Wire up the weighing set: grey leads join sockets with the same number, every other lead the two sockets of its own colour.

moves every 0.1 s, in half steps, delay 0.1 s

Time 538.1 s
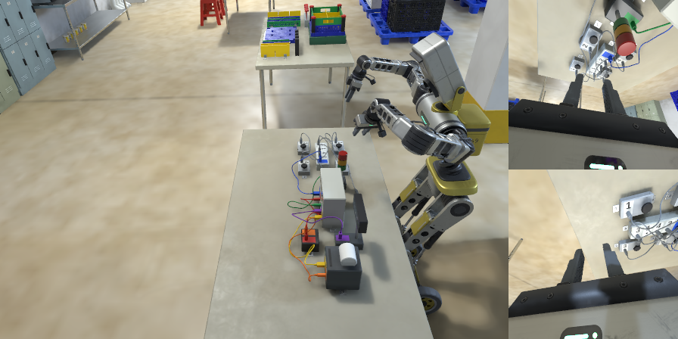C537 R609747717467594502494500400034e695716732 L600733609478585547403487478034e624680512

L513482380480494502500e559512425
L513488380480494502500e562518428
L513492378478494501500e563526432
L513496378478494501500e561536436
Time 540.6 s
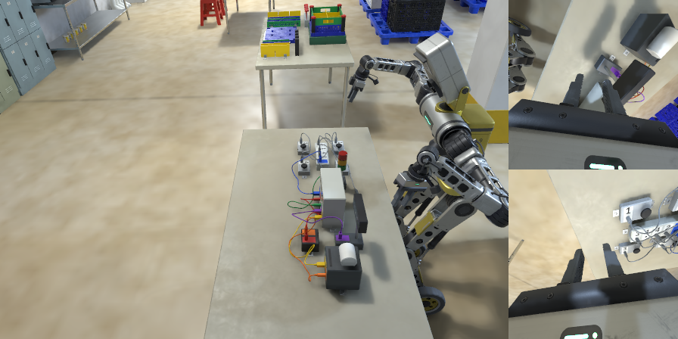C537 R613747717468595502494500400034e701716731 L616747506469595497409470473034e689728472

B453500499
B463500500
B479500500
hold
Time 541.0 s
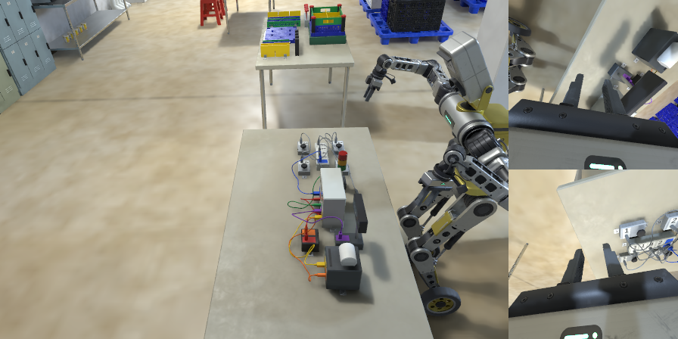C537 R636746716467594502493500400034e721716730 L639746504469595497409469473034e709728471

hold
hold
hold
hold
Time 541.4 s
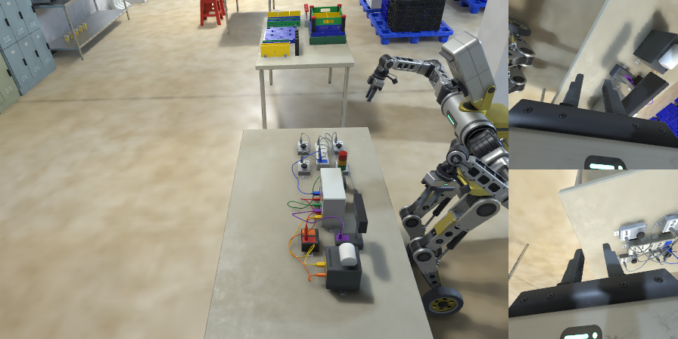C537 R637747716467594502493500400034e723716730 L639747504469595497409469473034e710728471

hold
R496506482496504501500
R488514460492510499500
R480524434484518499500
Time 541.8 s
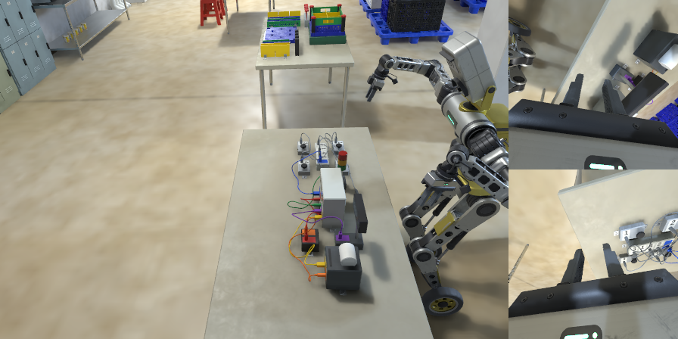C537 R637747714467594501492499400034e722716730 L640746504469595497409469473034e710728471

R473532415475524498500
R471534402469530498500
R470534399467534497500
R471532402464538494500
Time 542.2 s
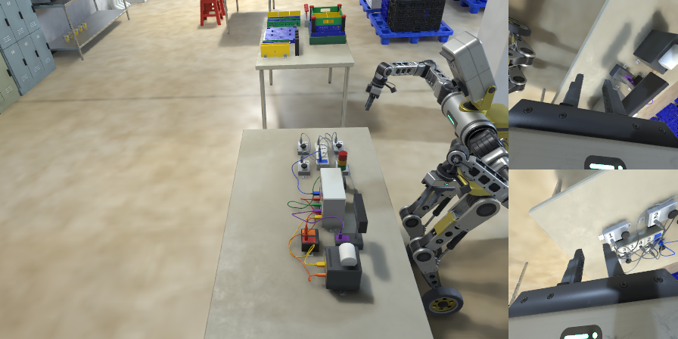C537 R632753697468594491475483405034e715715730 L640747504469595497409469473034e710728471

R471532402462538494500
R472532406461538491500
R473530409461538489500
R473528409461538485500e446504491
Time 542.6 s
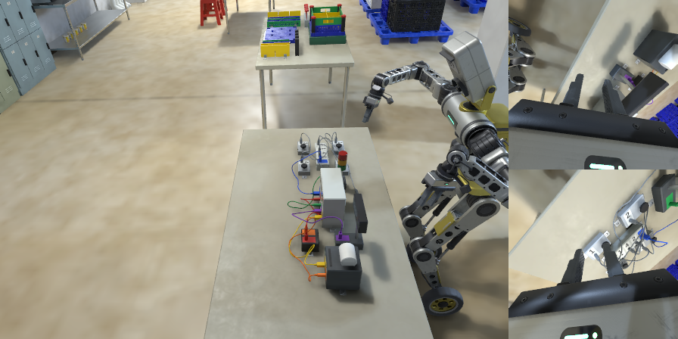C537 R626760676468591475450461423034e704717729 L640747504469595497409469473034e710728471

R473528409461538483500e447506489
R473528411461538483500e446510484
R475528411460536480500
R475526411461536477500
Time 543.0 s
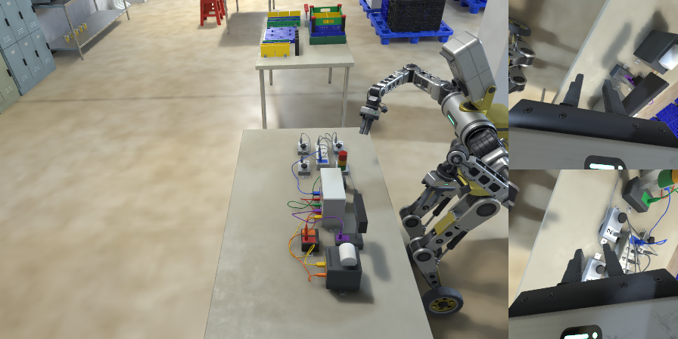C537 R620767657469586459426451453034e692718726 L640747504469595497409469473034e710728471

R475528411462534475500
R475528411462532475500
R473528409463532473500
R472528406465530472500
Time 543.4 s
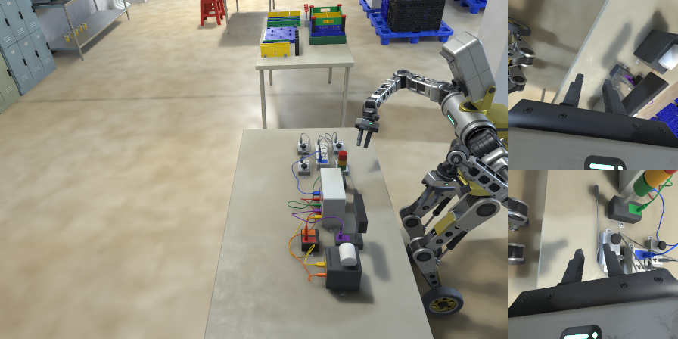C537 R615772640472578445412456484034e680724721 L640747504469595497409469473034e710728471

R472530406466528470500e442532453
R473532405468524470500e444534448
R473536405470522471500e447540442
R474538413475518475500
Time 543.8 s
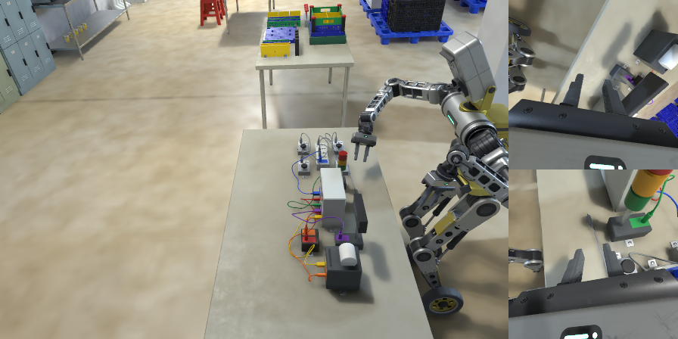C537 R608779617475567430403480515034e667731711 L640746504469595497409469473034e710728471

R478540427482514479500
R484534448487510487500
R491528470494506494500
R496516488
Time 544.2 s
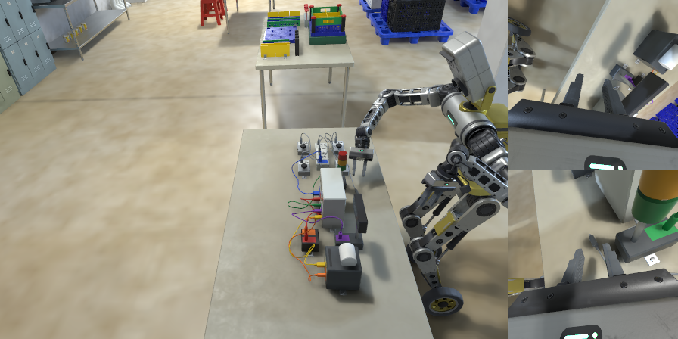C537 R604787602477560423404498527034e659740699 L640747504469595497409469473034e710728471

hold
R500500500500500500500
hold
R499500497
R496510482500502500500
R492520466500504500500
